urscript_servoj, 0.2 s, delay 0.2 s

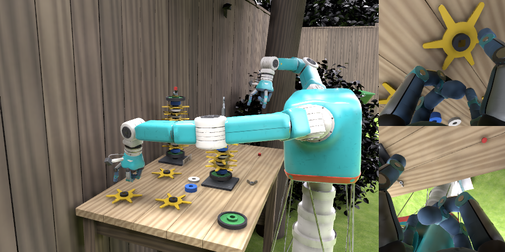R joints 126 102 -91 138 -55 79 39, 300 -273 287, 9 21 -97, -92 -35 -16, 32, tips 0 -63 123, -12 0 103, 0 -18 79, -61 0 123. L joints 78 58 -72 55 -83 73 21, 632 399 77, 16 -13 -98, 98 16 13, 32, tips 0 63 123, -11 0 104, 0 17 78, -61 0 124. Torso joints 303. Base. Camera 24 1330 543, 37 -90 -22, -92 -39 1
servoj([2.2027, 1.7762, -1.5840, 2.4138, -0.9547, 1.3795, 0.6804]) # right
rq_move(190) # right
set_thumb([0.000, -0.063, 0.123]) # right
set_index([-0.012, 0.000, 0.103]) # right
set_middle([0.000, -0.018, 0.079]) # right
set_ring([-0.061, 0.000, 0.123]) # right
servoj([1.3538, 1.0058, -1.2490, 0.9677, -1.4486, 1.2776, 0.3666]) # left
rq_move(190) # left
set_thumb([0.000, 0.063, 0.123]) # left
set_index([-0.011, 0.000, 0.104]) # left
set_middle([0.000, 0.017, 0.078]) # left
set_ring([-0.061, 0.000, 0.124]) # left
set_torso([0.303])
set_base([0.000, 0.000, 0.0000])

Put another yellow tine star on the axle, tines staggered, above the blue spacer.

servoj([2.2017, 1.7754, -1.5849, 2.4123, -0.9549, 1.3793, 0.6791]) # right
set_index([-0.012, 0.000, 0.102]) # right
set_middle([0.000, -0.017, 0.079]) # right
servoj([1.3516, 0.9553, -1.2568, 0.8621, -1.4582, 1.2636, 0.3605]) # left
set_thumb([0.000, 0.064, 0.123]) # left
set_index([-0.011, 0.000, 0.103]) # left
set_middle([0.000, 0.017, 0.079]) # left
set_ring([-0.061, 0.000, 0.123]) # left
